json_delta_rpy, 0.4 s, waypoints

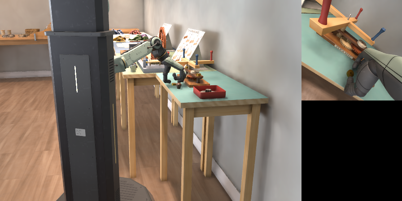R 404 -291 808, 0 1 -100, 40 -91 -1, 21, tips 22 28 129, 22 84 131, 8 52 89, -13 49 80. Base. Camera -1243 -601 1216, 92 25 -29, 26 -97 -1

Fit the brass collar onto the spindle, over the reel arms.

{"arm": {"position": {"x": 0.0, "y": 0.6, "z": -11.2}, "rotation": {"roll": 0.0, "pitch": 0.1, "yaw": 0.0}, "thumb": {"thumb_x": 0.0, "thumb_y": -0.2, "thumb_z": 0.1}, "index": {"index_x": -0.2, "index_y": 0.1, "index_z": 0.0}, "middle": {"middle_x": -0.1, "middle_y": 0.0, "middle_z": -0.7}, "ring": {"ring_x": 0.0, "ring_y": 0.0, "ring_z": -0.8}}, "base": {"forward": 0.1, "left": 0.0, "turn_left": 0.0}}
